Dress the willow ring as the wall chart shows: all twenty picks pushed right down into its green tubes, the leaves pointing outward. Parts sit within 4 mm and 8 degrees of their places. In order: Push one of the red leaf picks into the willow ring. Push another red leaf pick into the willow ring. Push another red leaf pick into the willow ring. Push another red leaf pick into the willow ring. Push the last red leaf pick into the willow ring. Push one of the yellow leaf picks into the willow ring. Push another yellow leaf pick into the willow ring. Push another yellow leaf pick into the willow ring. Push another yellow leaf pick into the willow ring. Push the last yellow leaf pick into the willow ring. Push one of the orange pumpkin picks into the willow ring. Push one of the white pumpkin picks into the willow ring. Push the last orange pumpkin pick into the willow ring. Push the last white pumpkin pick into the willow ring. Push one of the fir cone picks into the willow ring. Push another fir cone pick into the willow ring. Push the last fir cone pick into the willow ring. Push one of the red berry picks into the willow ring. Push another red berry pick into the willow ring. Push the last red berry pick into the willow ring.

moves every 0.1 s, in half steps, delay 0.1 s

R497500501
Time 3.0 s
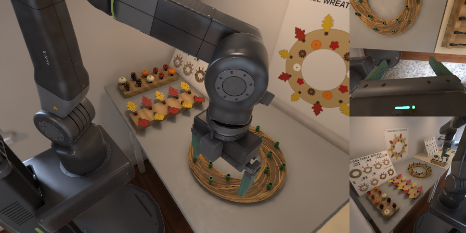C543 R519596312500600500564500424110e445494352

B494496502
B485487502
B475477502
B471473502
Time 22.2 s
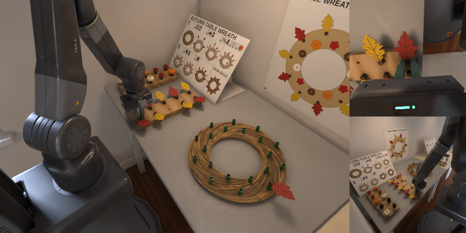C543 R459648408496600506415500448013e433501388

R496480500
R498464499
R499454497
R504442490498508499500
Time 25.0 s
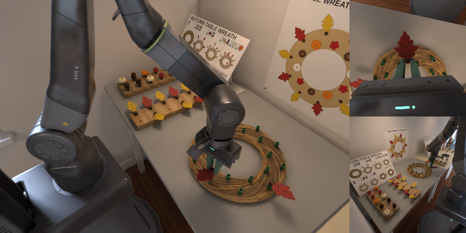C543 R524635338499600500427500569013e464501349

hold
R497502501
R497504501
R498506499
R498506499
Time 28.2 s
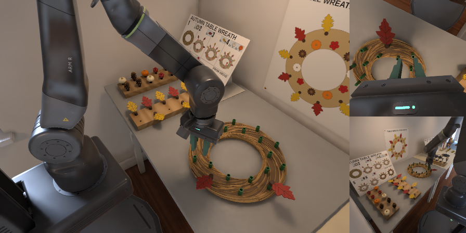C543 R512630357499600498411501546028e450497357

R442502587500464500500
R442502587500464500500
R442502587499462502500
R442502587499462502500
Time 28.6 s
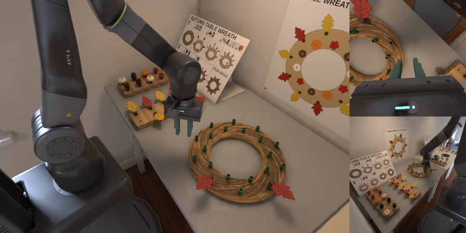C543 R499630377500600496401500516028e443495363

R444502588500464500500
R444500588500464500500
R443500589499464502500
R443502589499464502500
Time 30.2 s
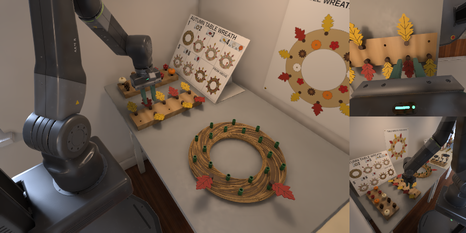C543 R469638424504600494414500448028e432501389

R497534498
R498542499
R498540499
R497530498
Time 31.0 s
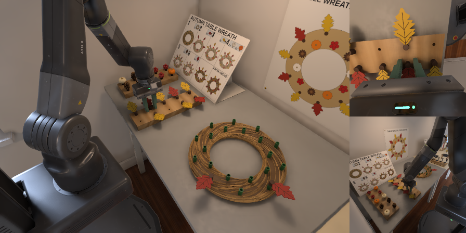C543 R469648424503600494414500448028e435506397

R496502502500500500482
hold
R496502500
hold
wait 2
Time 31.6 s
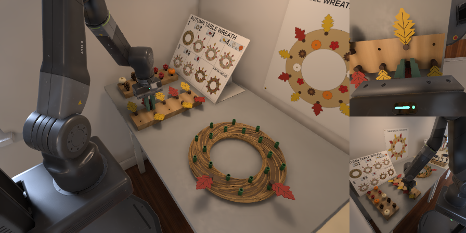C543 R469648424503600494414500448013e435506397

hold
R497502501501500498497
R497502501501500498497
R496500500500500500497
R496502500500500500497
R497502501500500500506
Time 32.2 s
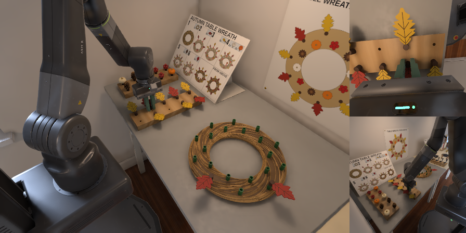C543 R469648424504600495414500448013e435506397

hold
hold
hold
R495492501
R495480501
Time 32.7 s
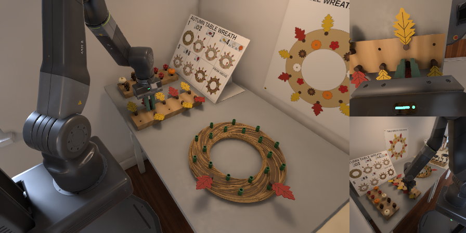C543 R469648424503600495414500448013e435505397

R496464502
R496454502
R503442495500494500500
R514434485500488500500
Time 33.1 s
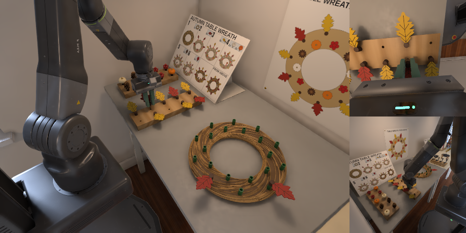C543 R469639424504600495415500448013e432500387

R533436466500484500500
R550448449502480501500
R563470435502476501500
R570490428500476500500
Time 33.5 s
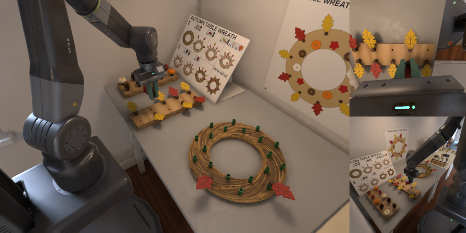C543 R478626415503600497423500437013e432495373

R571502426500476500500
R571502426502476501500
R571502426502476501500
R571502426500478500500
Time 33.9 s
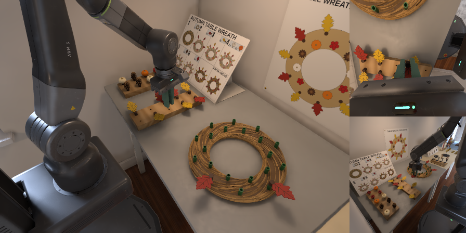C543 R494625400502600499435501424013e439495368

R573506427500478500500
R570510428500476500500
R563524435500478500500
R552538445500480500500
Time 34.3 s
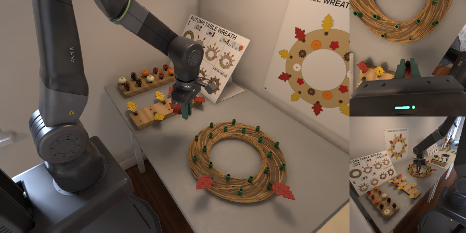C543 R510627384501600501449501414013e449497365

R533542466500486500500
R511534486
R499520497
hold
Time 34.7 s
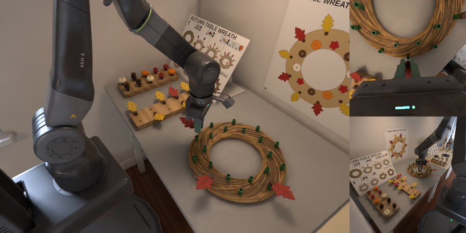C543 R516634378500600501457501410013e457500366

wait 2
R497502501
R497506501
R496510502
R496512502
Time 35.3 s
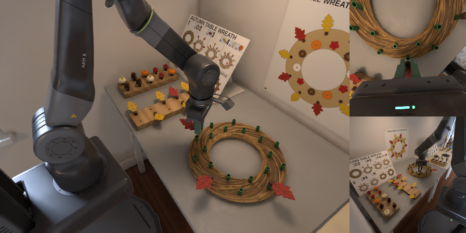C543 R516635378500600501456501410013e458501367

R497510501
R497510501
R497510501
R497510501
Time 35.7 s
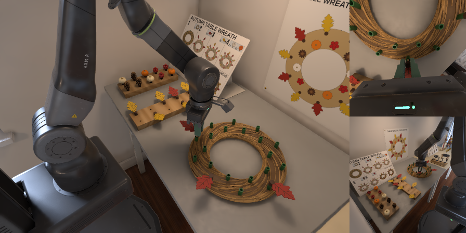C543 R516638378500600501456501410013e459502368

R497512501
R497512501
R497510501
R497510501
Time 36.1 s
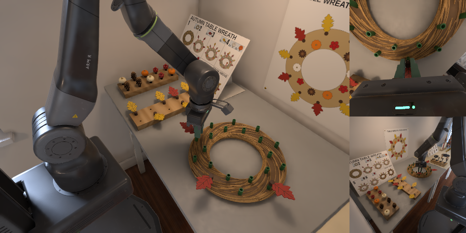C543 R516640378500600501456501410013e461503369

R497510501
R497510501
R497508501500500500515
R497506501
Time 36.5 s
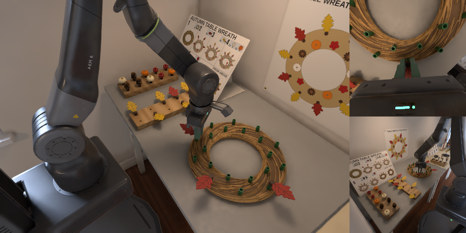C543 R516642378500600501456501410013e463504369

hold
hold
hold
hold
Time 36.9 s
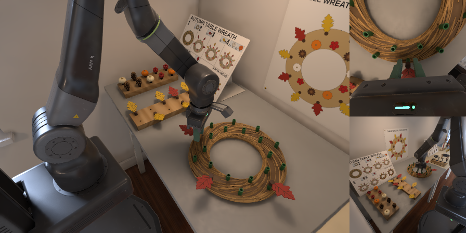C543 R517642378500600501456501410028e463504370

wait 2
R496482502
R495464504
R490454520498504499500
R487456541498510499500
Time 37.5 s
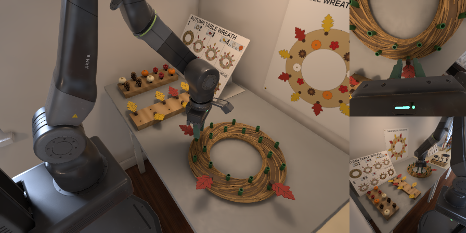C543 R516636379500600501455501411028e458501368

R480466567498518499500
R474480585499522497500
R470490594498522496500
R469498596498524499500
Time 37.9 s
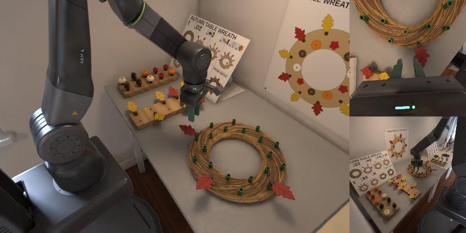C543 R511630396502600499443500418028e451500373

R469502596498524499500
R470502594499524497500
R470502594499524497500
R470500594499524497500
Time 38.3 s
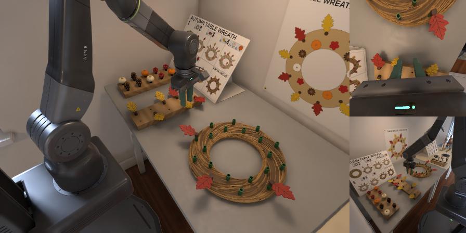C543 R506630416503600497429500430028e448502383

R470504594498524499500
R470508594498524499500
R471520586498522499500
R476530570498518499500
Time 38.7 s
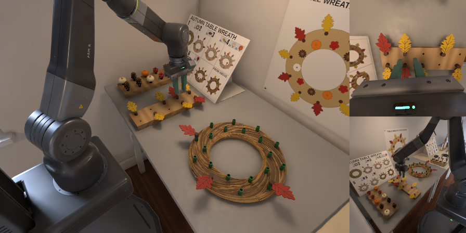C543 R499633438504600494417500445028e447507394

R486532543500512500500
R493528519501506498500
R495516504
hold
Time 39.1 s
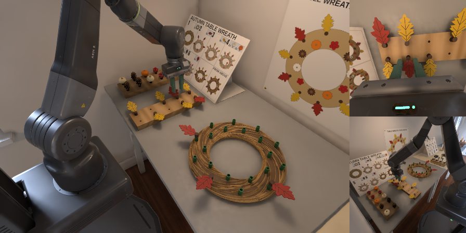C543 R498638442504600494414500448028e447511400

hold
hold
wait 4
R497518498
R497536498
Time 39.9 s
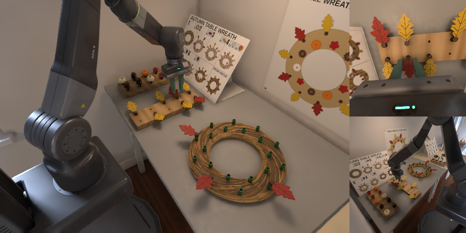C543 R498639442504600494415501448028e448511400

R498544496
R498538499500500500500
R498530499
R498520499
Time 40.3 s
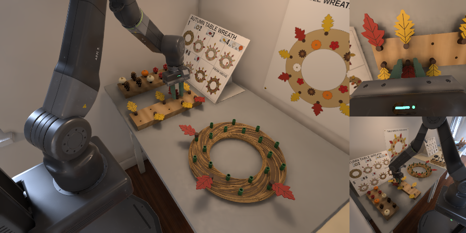C543 R498647441504600494415500448028e450515405

hold
hold
R497500501500500500482
hold
hold
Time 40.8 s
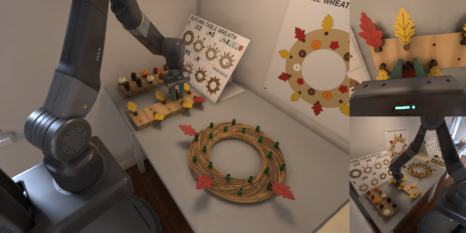C543 R498648441503600494415500448028e451516405

hold
hold
hold
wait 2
R495492501
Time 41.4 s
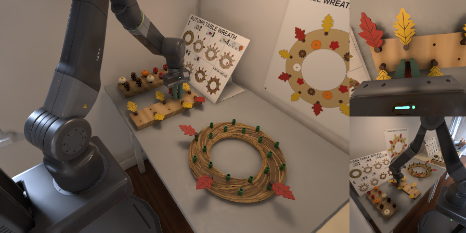C543 R498648441504600494415500448013e451516405

R495480501
R496464502
R497452501
R503438495500506500500
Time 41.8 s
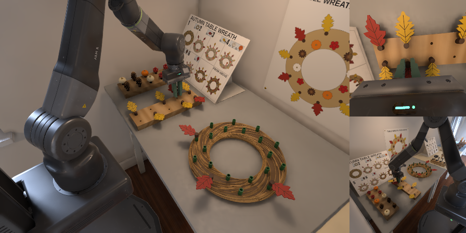C543 R498640442504600494415500448013e449512401

R517432484500514500500
R540436466502520501500
R560450448502524501500
R574472437502528501500
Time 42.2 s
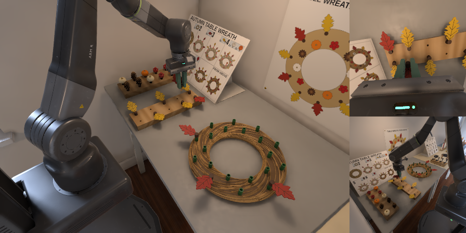C543 R509626433502600495407500463013e449506391

R577492432502528501500
R579500431503528499500
R580500430501528498500
R580500430501528498500
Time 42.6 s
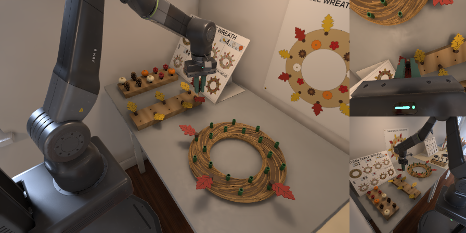C543 R527626418500600497401500483013e458507385

R579502431503526499500
R579504431503526499500
R578506433501528498500
R573522439501526498500
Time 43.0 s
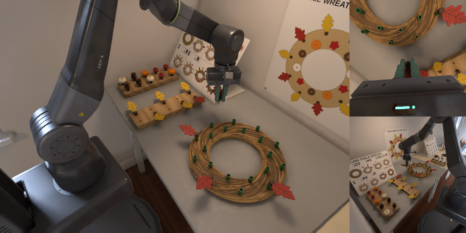C543 R543626405500600499400500501013e469510379

R563536447501522498500
R537540466501516498500
R514532485500508500500
R501518498
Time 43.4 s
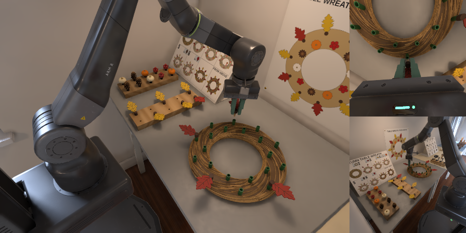C543 R552634397499600500401499513013e478516378

hold
hold
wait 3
R495504501
R495508501
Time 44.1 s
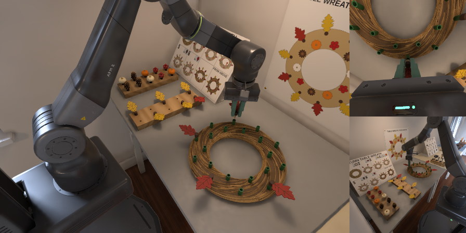C543 R553635397500600500401500513013e478516378

R496512502
R497512501
R497510501
R496510500
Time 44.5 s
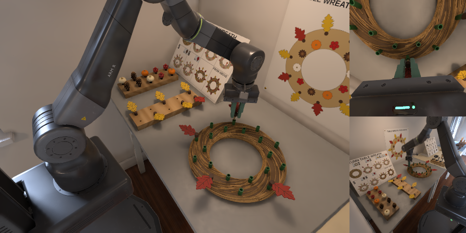C543 R552637397500600500401500513013e479517379

R496510500
R497510501
R497512501
R497510501
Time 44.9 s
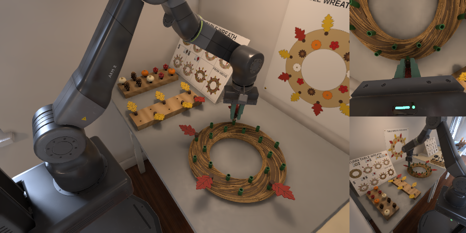C543 R552639397500600500401500513013e480518379

R496510500
R496510500
R497510501
R497510501500500500515
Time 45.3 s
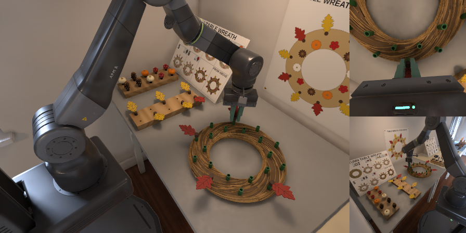C543 R552641397500600500401500513013e481519380

hold
R496502500
hold
hold
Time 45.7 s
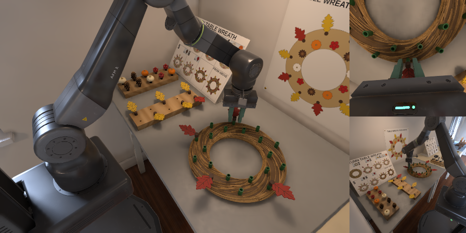C543 R552642397500600500401500513028e482519380

hold
R497482501
R495464504
R485454517501492498500
R470454533501484498500
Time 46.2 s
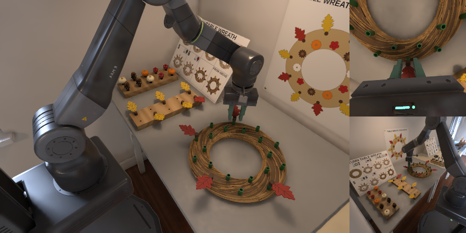C543 R552637398500600500401500512028e478516379

R454464556503476499500
R443478571503470499500
R438490579503468499500
R437498581503468502500
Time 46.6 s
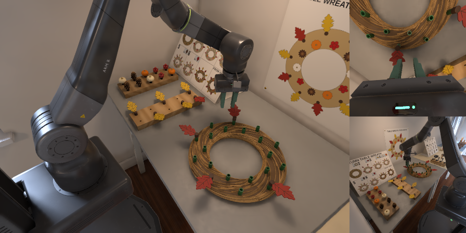C543 R542630410501600502400501493028e469512383

R437502581503468502500
R437502581504468500500
R435502580504468500500
R436506578503468502500
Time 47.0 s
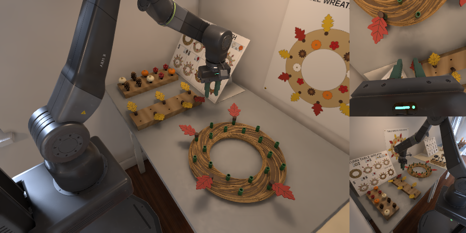C543 R527631430499600505406501466028e462511390

R442520572503470502500
R451530561503474502500
R468532537502482501500
R483528516
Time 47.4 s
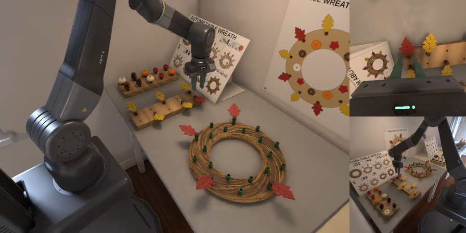C543 R518636442497600505414500449028e460514397

R493516503
hold
hold
hold
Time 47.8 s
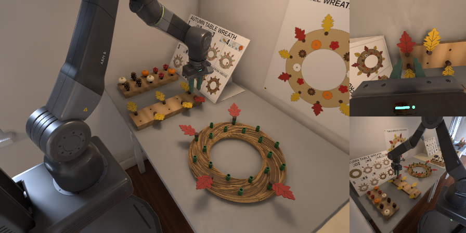C543 R517638443497600506414500448028e460515398

R496518502
R496534502
R496542502500498500500
R496538502
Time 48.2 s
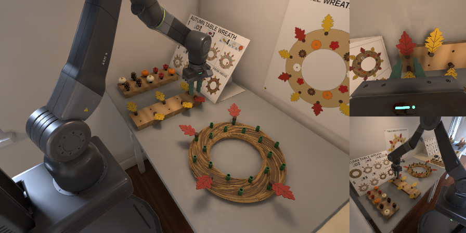C543 R517644443496600506415500448028e462518401

R496530502
R496518502
R496510500
hold
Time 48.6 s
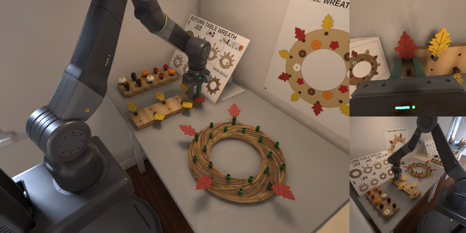C543 R517648443496600506415500448028e464520403

R497500501
R497500501501500498482
hold
hold
